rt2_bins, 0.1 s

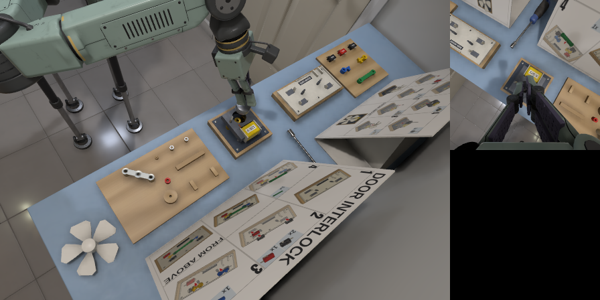R 695 376 137, 30 29 -91, 70 -72 1, 4. Camera 979 96 642, -32 31 -90, 42 89 16

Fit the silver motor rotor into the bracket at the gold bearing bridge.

0 128 128 125 128 128 129 255
